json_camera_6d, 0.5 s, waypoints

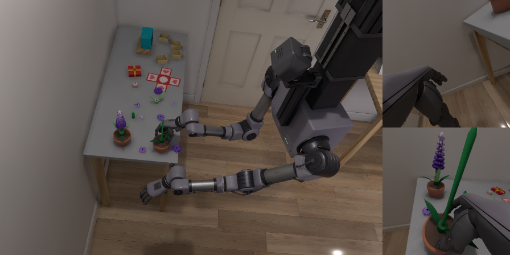R -150 58 1742, -29 79 53, -81 -50 30, 31, tips 15 15 124, 23 78 125, 5 44 72, -11 40 64, -27 38 58. L -188 334 1673, -11 58 80, 97 -11 22, 96, tips 15 12 123, 26 -105 124, 5 -106 125, -16 -106 122, -40 -102 103. Base. Camera 2296, 11 -58 -80
{"right": {"position": [-0.150, 0.058, 1.742], "rotation": [-0.502, 0.345, -0.793, -0.813, -0.500, 0.297], "gripper": 0.031, "thumb": [0.015, 0.015, 0.124], "index": [0.023, 0.078, 0.125], "middle": [0.005, 0.044, 0.072], "ring": [-0.011, 0.040, 0.064], "little": [-0.027, 0.038, 0.058]}, "left": {"position": [-0.188, 0.334, 1.673], "rotation": [-0.214, -0.805, 0.553, 0.970, -0.108, 0.217], "gripper": 0.096, "thumb": [0.015, 0.012, 0.123], "index": [0.026, -0.105, 0.124], "middle": [0.005, -0.106, 0.125], "ring": [-0.016, -0.106, 0.122], "little": [-0.040, -0.102, 0.103]}, "base": [0.000, 0.000, 0.000]}

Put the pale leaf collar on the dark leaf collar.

{"right": {"position": [-0.138, 0.038, 1.726], "rotation": [-0.502, 0.345, -0.793, -0.813, -0.501, 0.297], "gripper": 0.032, "thumb": [0.015, 0.015, 0.124], "index": [0.023, 0.079, 0.125], "middle": [0.005, 0.044, 0.074], "ring": [-0.011, 0.040, 0.066], "little": [-0.028, 0.037, 0.058]}, "left": {"position": [-0.188, 0.334, 1.673], "rotation": [-0.213, -0.805, 0.554, 0.970, -0.108, 0.217], "gripper": 0.096, "thumb": [0.015, 0.012, 0.123], "index": [0.026, -0.105, 0.124], "middle": [0.005, -0.106, 0.125], "ring": [-0.016, -0.106, 0.122], "little": [-0.040, -0.102, 0.103]}, "base": [0.000, 0.000, 0.000]}
